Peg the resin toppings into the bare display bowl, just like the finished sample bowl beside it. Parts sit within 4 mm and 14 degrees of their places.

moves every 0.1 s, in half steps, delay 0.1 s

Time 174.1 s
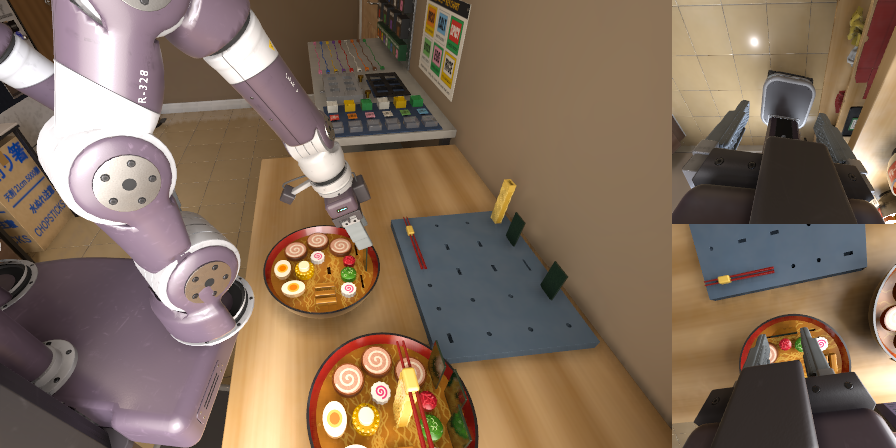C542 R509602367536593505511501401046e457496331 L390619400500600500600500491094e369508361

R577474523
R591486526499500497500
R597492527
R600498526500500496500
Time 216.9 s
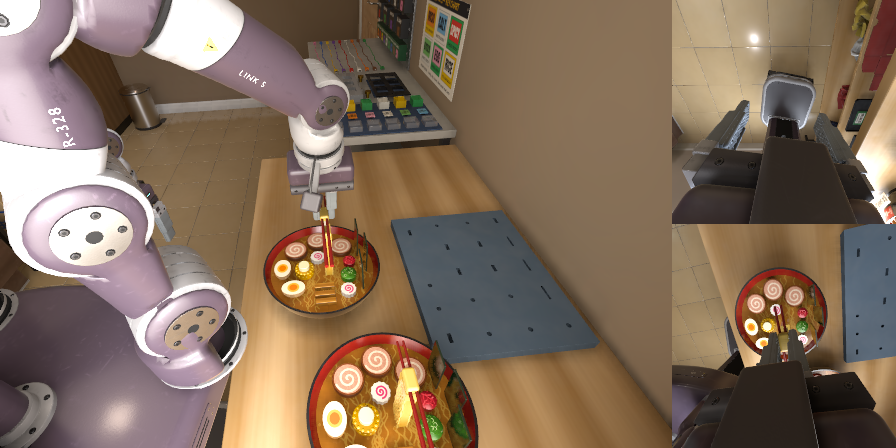C542 R491589363498597523599500510015e448497310 L389621387500600500600500491094e368513346

R500506500
hold
hold
hold
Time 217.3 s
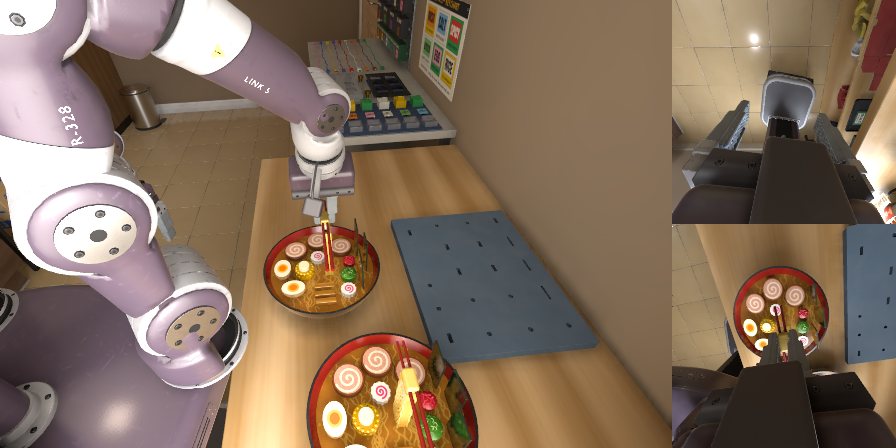C542 R491591363497597523599500510015e449497311 L390621387500600500600500491094e368513346

hold
hold
hold
R500500500
hold
hold
R498498499
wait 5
R500500500
R502502501
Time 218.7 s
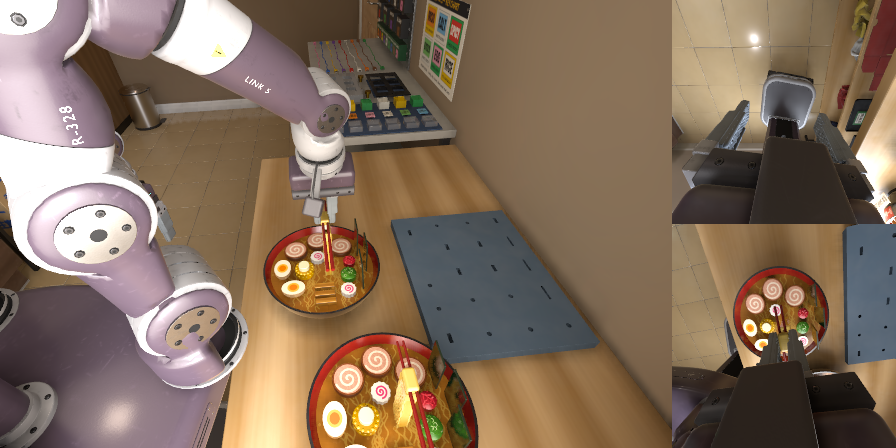C542 R491591363497597523599500510015e449497311 L390621387500600500600500491094e368513346

R502506501503500499500
R500508500
R498508499
R498508499
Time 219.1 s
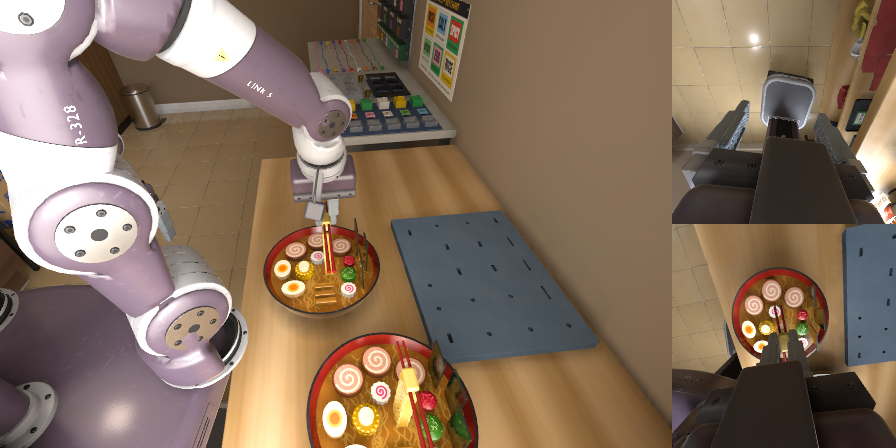C542 R492592363498597524599500510015e450497312 L390621387500600500600500491094e368513346

R498510499
R498510499
R500508500
R500508500
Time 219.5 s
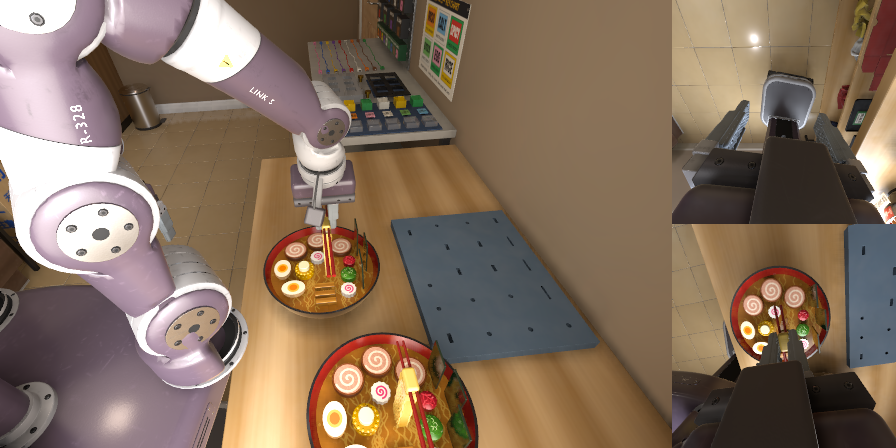C542 R491595363498597524599500510015e452497313 L390621387500600500600500491094e368513346

R499506497
hold
R498502499
hold
